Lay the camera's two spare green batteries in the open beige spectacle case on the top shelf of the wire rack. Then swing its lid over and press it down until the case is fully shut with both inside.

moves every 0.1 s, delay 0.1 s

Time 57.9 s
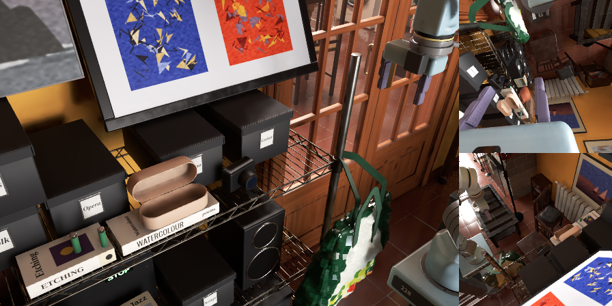C534 R586589427499600500557501418072e654582441

hold
R500497500
R500491500e500491500
R500483500e501482500
R500476500e499478500
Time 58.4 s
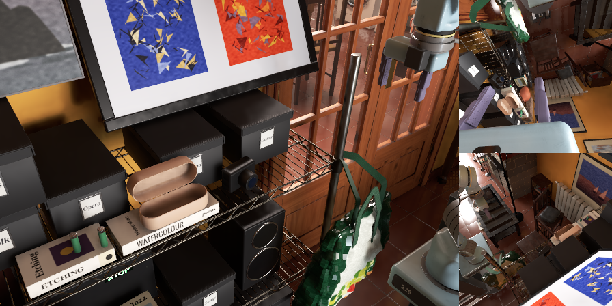C534 R586586427500600500557501418072e654580441

R500475500e497479500
R500476500e497479500
R500479500e499480500
R500480500e500480500
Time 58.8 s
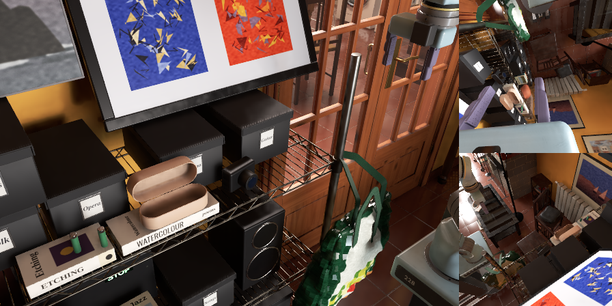C534 R586575427499600500557501418072e653571441

R500482500e501480500
R500487500e505480500
R500494500e504488500
hold
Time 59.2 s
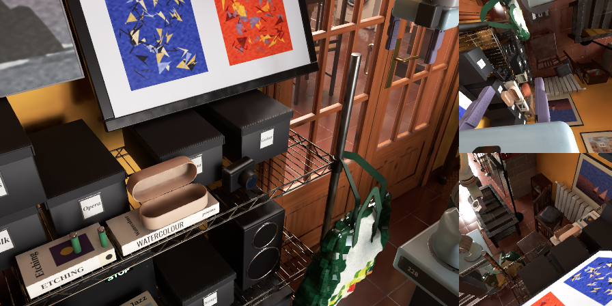C534 R586568427499600500557501418072e653562441

R500500500
hold
hold
B501500500
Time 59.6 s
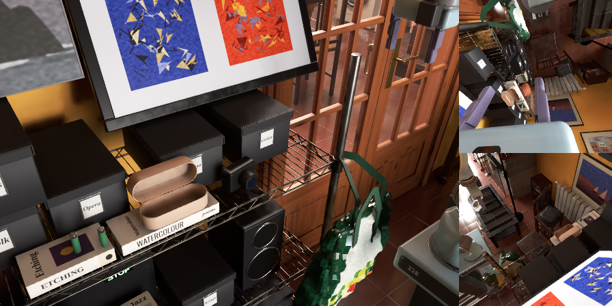C534 R586568427499600500557501418072e654561441

B509500500
B524500500
B538500500
B545500500
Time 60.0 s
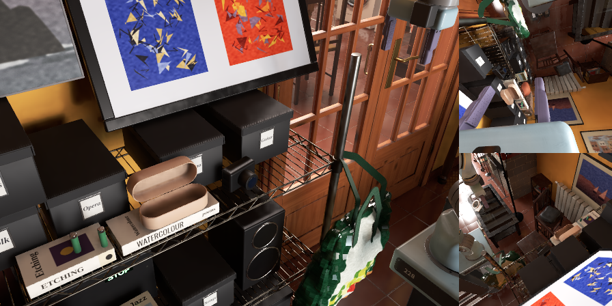C534 R581568424499600500557501418072e650561438

B542500500
B531500500
hold
hold
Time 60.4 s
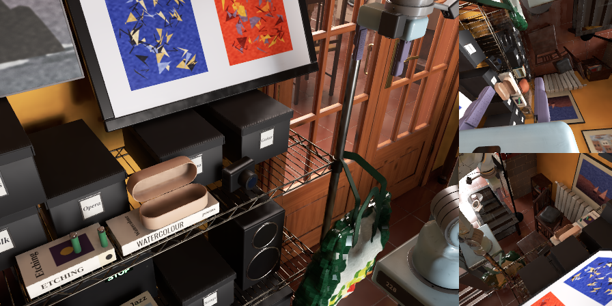C534 R566568414500600501557501418072e636561428

hold
hold
hold
hold
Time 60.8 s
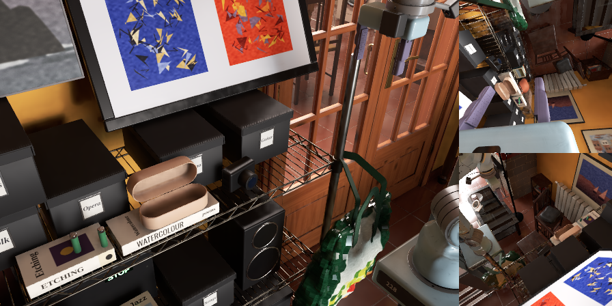C534 R567568415500600500557501418072e636561428

hold
hold
hold
R499501501
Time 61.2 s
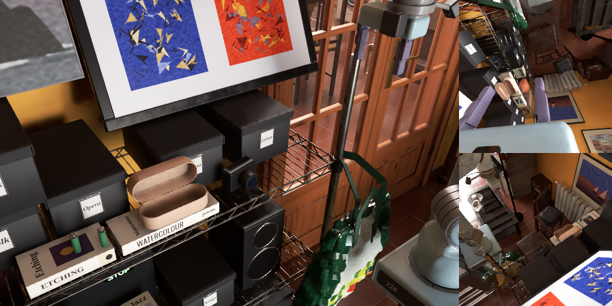C534 R568568415499600500557501418072e636561428

R496503503501500500500
R493504506503499500500
R490506509504499499500
R487509511505499499500
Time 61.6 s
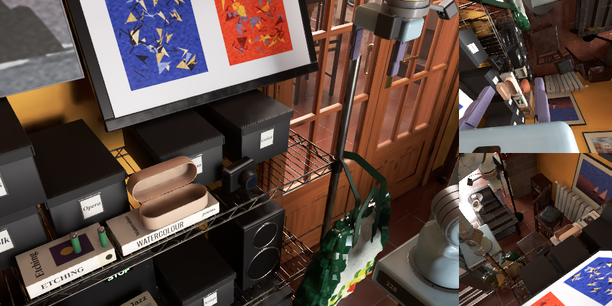C534 R565569417500600503558503418072e635561428

R483511513506498500500
R481513515507497500500
R479515517508497499500
R476516518510497499500
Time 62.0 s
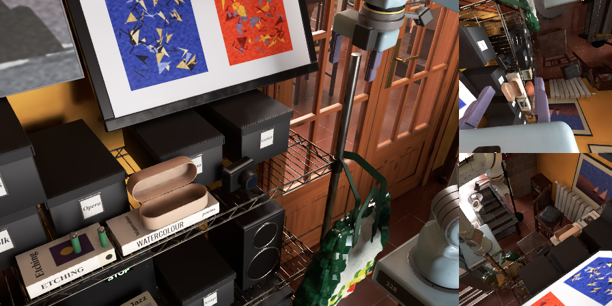C534 R558575423500599513560510421072e630561428

R472519518511496500500
R471520517512494500500
R470521517513494500500e481502496
R467522516513493500500e480503492
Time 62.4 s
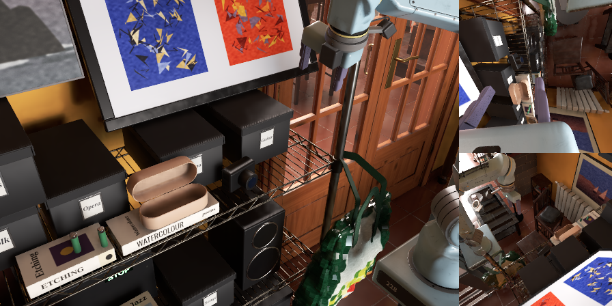C534 R546583430500596529566522428072e623562429

R463524516516491500500e478504489
R457527515518489500500e475505487
R460525511516489501500e479505487
R465522509516489501500e481505486
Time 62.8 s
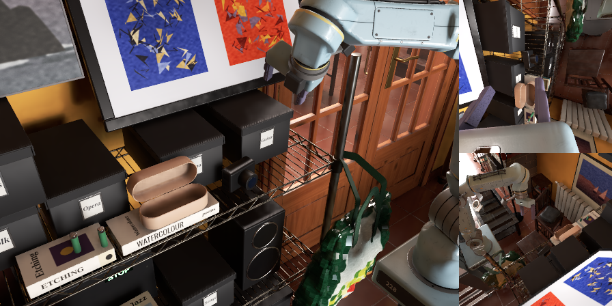C534 R530593436495587549574536444072e614564425

R465521504516488501500e482506483
R464521500516487501500e484507481
R465520497516486502500e485508479
R466518495516485502500e487508477
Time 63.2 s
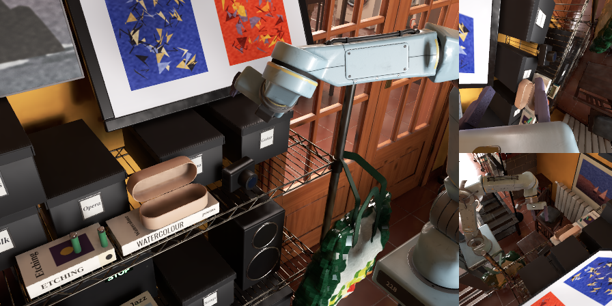C534 R515602437483573566582548469072e606566417

R467517491515484502500e489508475
R469515487515483502500e491509474
R472513483514483501500e494509474
R473512480513482501500e495510473
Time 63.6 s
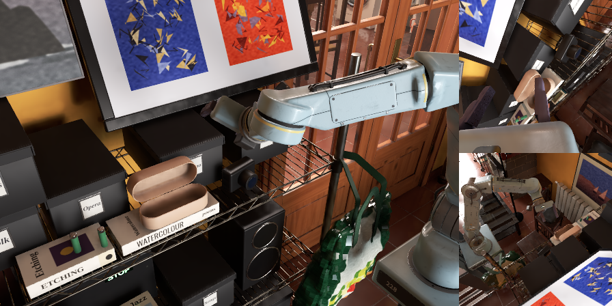C534 R501609433464556575585553501072e601570406

R476511478513483501500e498510472
R480510476512483501500e500510472
R482508475511483501500e503509474
R485506474510484501500e505510475
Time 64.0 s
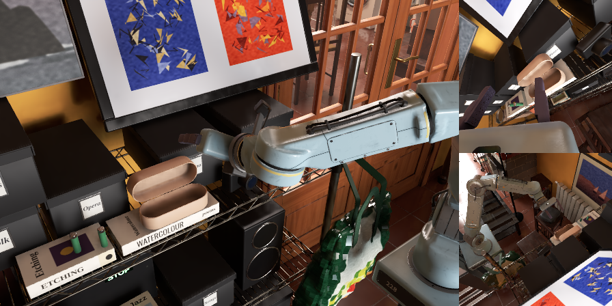C534 R491614422444541572580551533072e599575394

R488505473509485501500e506510476
R491505473508485500500e507509477
R494504474508486500500e508508479
R495503475507488500500e509508480
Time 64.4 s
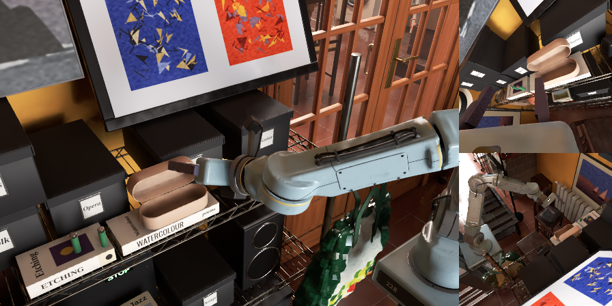C534 R486616410428532562569545557072e602579383

R497502477506489500500e508508482
R498501479505490500500e509507485
R500501481505491500500e508506487
R500501484504492500500e508505488
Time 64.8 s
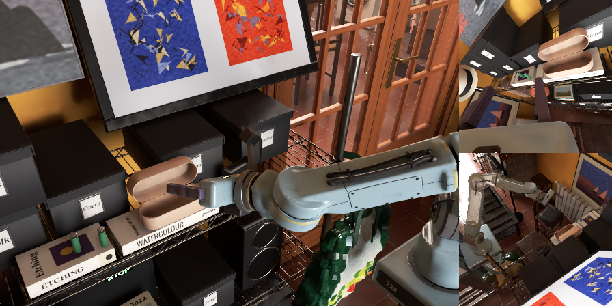C534 R485617400419527552558539571072e606582376

R500501486503493500500e506505490
R500500489502495500500e505504493
R501500493502497500500e504503495
R501500496e502501497
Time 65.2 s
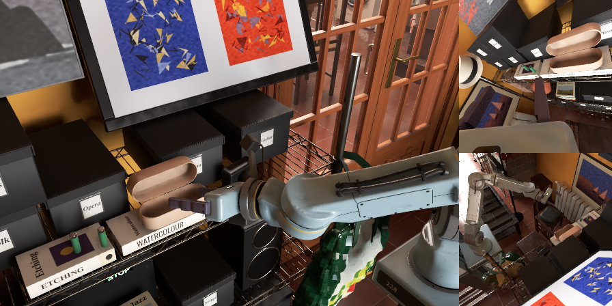C534 R485617394414524545551536578072e609584371

R500501498501499500500e501500499
hold
hold
hold
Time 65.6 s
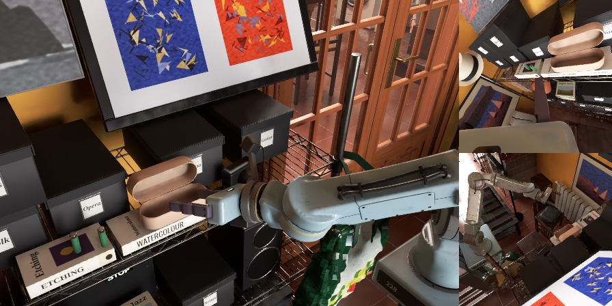C534 R485617394414524544550535579072e609585370

R493502502501497498460
R485507504503493496460
R471513507507487493460
R461518507510481491463
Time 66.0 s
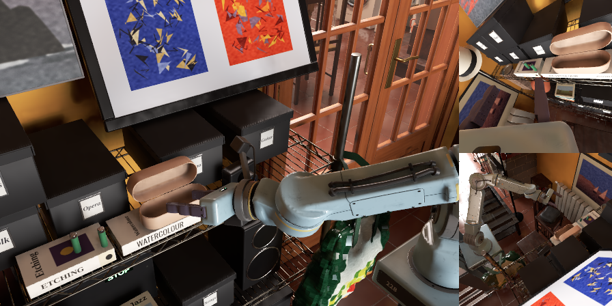C534 R481620395412526539546530584059e606585372

R454521509511478489500
R454522510511478489500
R459519509510480490500e459512518
R466516505508483492500e465507524
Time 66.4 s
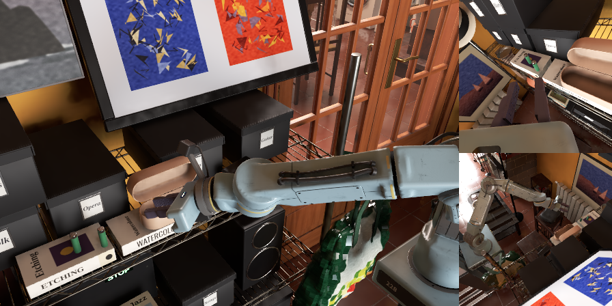C534 R462629399408536516521509597028e589590375

R477509506505488495500
R487506502504493496500
R494502499502496498500
hold
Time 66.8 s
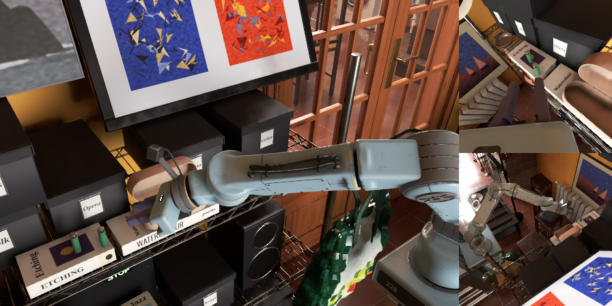C534 R453633400410543505506500600028e578593382

R500500501
hold
hold
R495505501
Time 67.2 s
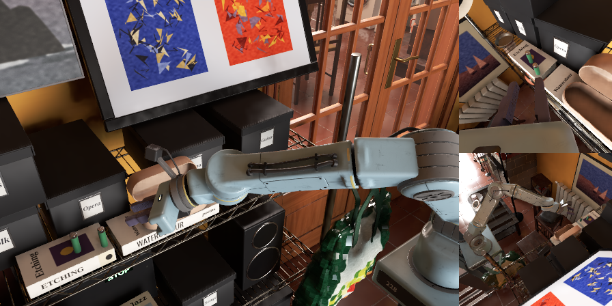C534 R452633401410543504505500600028e577593383

R488512502
R479521503
R473527504
R472527504
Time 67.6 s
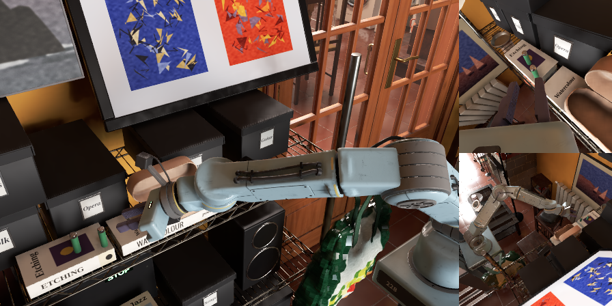C534 R446640402410543504505500600028e572598383

R475524503
R481517501
R487510499
R492504499
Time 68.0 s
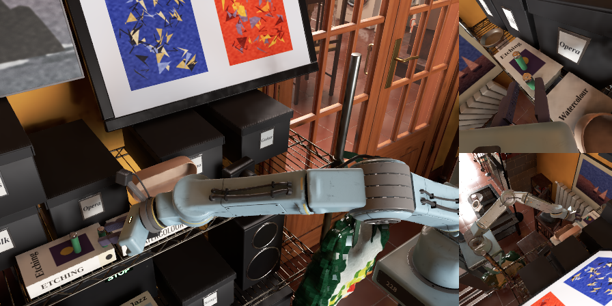C534 R436650403410543505505500600028e562608385

R495501499
R498501499
hold
R500500500500500500472
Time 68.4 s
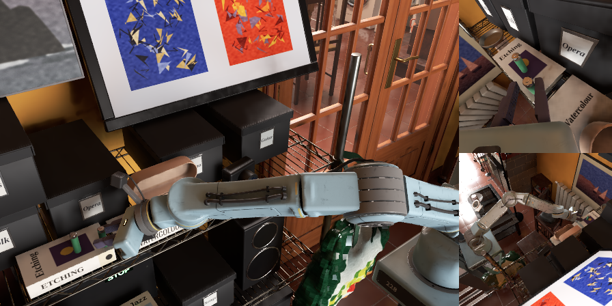C534 R434651403410543504505500600028e560610386

hold
hold
hold
hold
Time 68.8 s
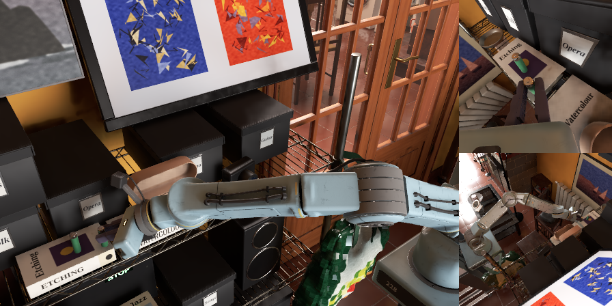C534 R434650403410543504505500600013e560610386

hold
hold
hold
R502492500
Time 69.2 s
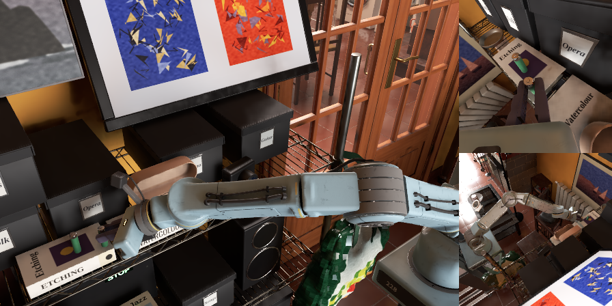C534 R434650403410543504505500600012e560610386

R505484500501499500500
R510477500506493497500
R514475501512486494500
R515480503516482491500
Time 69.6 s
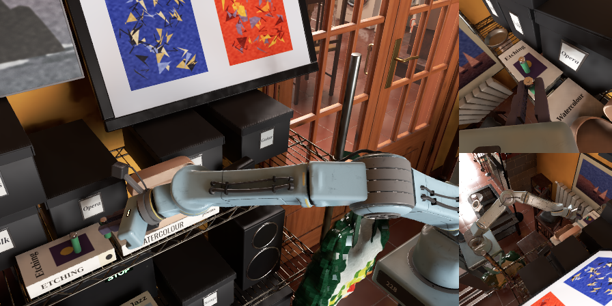C534 R437643403411545501497493600012e562606387

R515489504519479489500
R513496504520478489500
R513498504520478489500
R513499504519478489500
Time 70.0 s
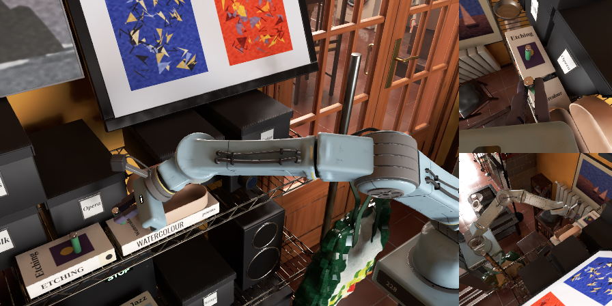C534 R444638404421560489464469588012e564600392

R513501505519478489500
R513501506520478488500
R513500506520478488500
R512501506520478489500
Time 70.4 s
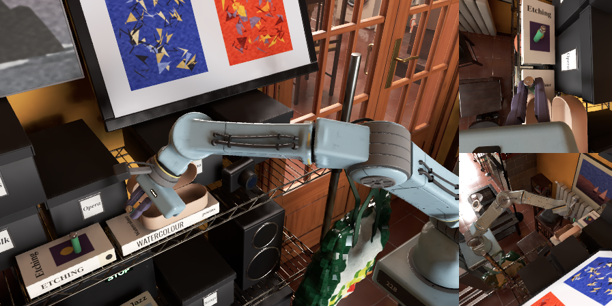C534 R450638407437576485432455558012e563598398

R512501507520478489500
R512501508519478489500
R512502509519478489500
R512502510520478489500
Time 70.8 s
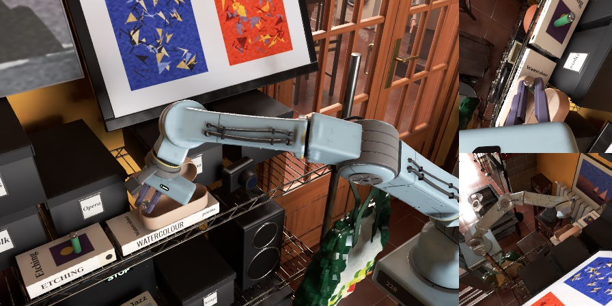C534 R455639410455589492412456518012e560600402

R512502509520479489500
R511502510520479489500
R510503511519478489500
R510503511519478489500
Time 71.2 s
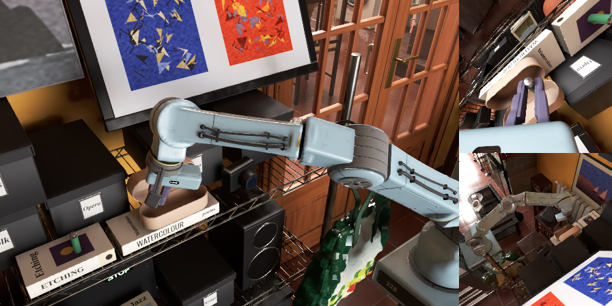C534 R460640415470595508407473476012e557603403

R510505511519479490500
R507509510516483491500
R504512510512488493500
R501511507507493497500
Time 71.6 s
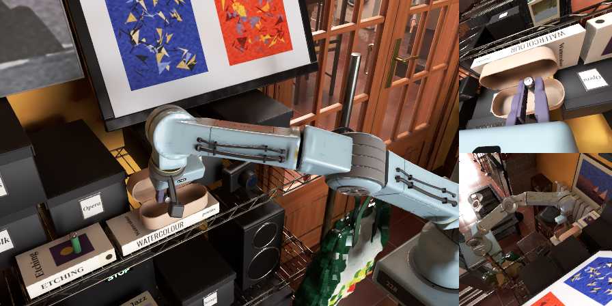C534 R464643420480595525416496446012e555606402

R500508503
hold
R499502501
hold
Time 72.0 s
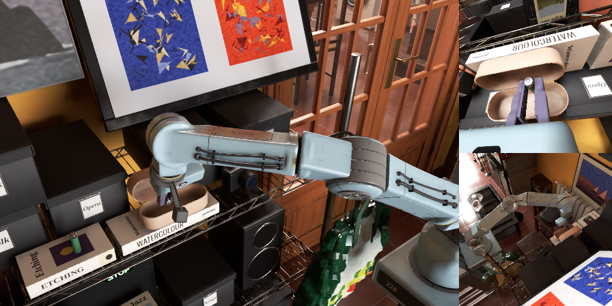C534 R464645421480594528418500442012e555607400

hold
R501503502
R502507503
R501509503500499500500
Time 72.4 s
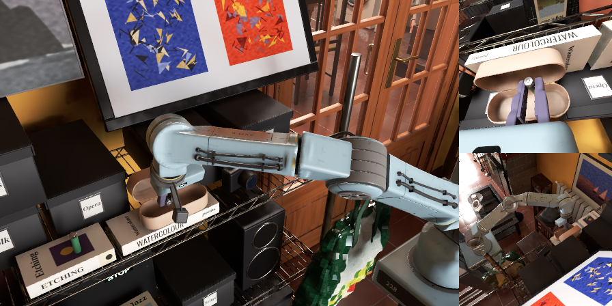C534 R464647422480594528418500442012e555607399

R500510502
R500512501501500501500
R499513500503500502500
R500513500504500502500
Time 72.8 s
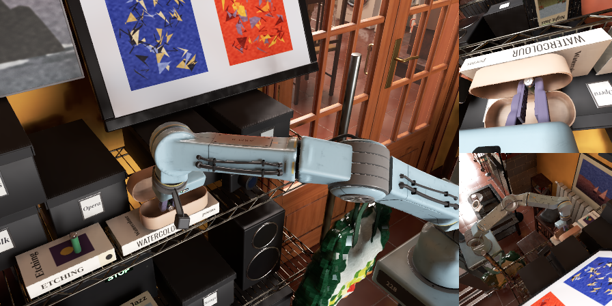C534 R464652423479593529419499442012e556607398

R500512501504500503500
R500508500503500503500
R500504500
R500502500501500500500
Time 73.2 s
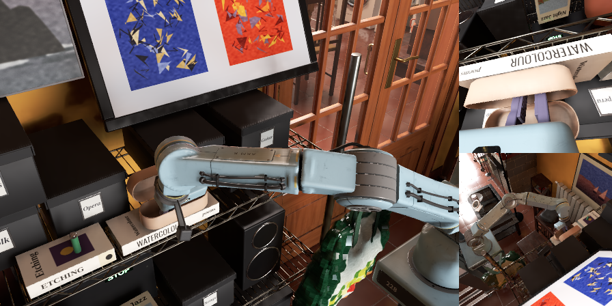C534 R464656423475591533419500441012e558608393

hold
hold
hold
R500500500500500500510
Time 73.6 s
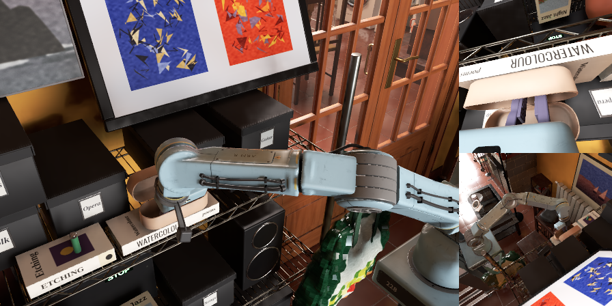C534 R464656423476591534419500441012e558608392

R500500500500500500508
hold
hold
R500499500
